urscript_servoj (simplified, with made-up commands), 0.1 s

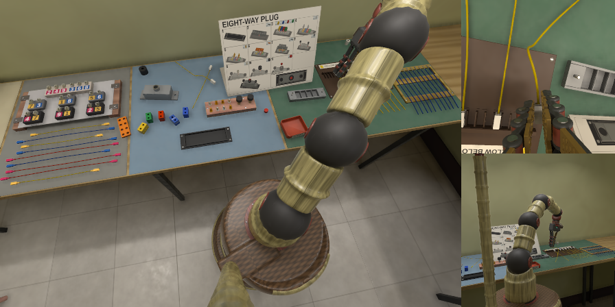R joints 60 39 16 55 7 79 -57, 416 -597 87, 2 21 -98, 8 97 21, 9. Torso joints 29. Base. Camera 29 155 737, 37 -20 -91, -47 -88 0
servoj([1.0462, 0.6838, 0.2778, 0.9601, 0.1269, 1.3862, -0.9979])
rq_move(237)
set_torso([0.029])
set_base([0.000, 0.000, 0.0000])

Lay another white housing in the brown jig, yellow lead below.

servoj([1.0133, 0.5875, 0.3195, 1.0403, 0.0562, 1.2590, -1.0568])
rq_move(242)
set_base([0.000, 0.000, 0.0002])
